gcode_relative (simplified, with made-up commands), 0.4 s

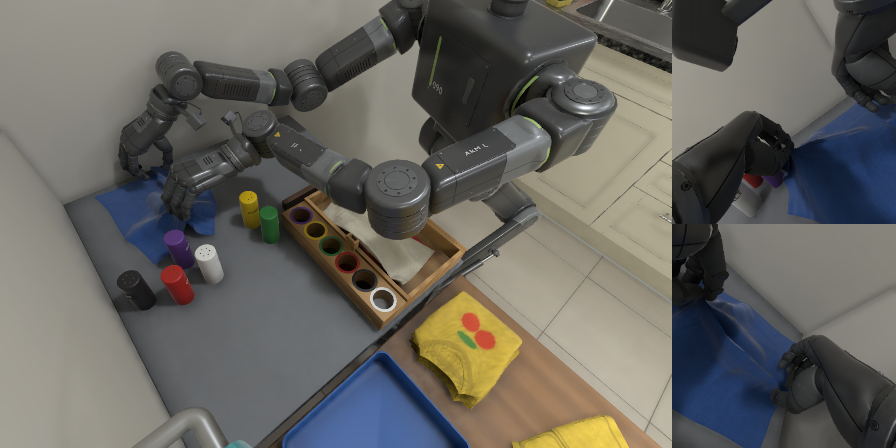R 716 -176 44, 5 -10 -99, 97 25 2, 33, tips 14 23 124, 21 71 125, 4 71 125, -13 71 122, -28 74 109. L 679 -22 70, 52 11 -85, -83 -18 -53, 0, tips 16 -51 120, 25 -58 126, 4 -55 124, -13 -51 122, -27 -53 110. Base. Camera 625 497 608, -32 -54 -78, -91 41 8

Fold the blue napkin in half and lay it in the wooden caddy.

T1 G91 G1 X4.2 Y3.1 Z-6.7 A0.2 B4.4 C0.0 S34.6
T1 M100 (index) 0.0 0.9 0.0
T1 M100 (middle) 0.0 0.9 0.0
T1 M100 (ring) 0.0 1.2 0.0
T2 M100 (index) 0.5 1.3 0.4
T2 M100 (little) 0.1 0.9 0.0
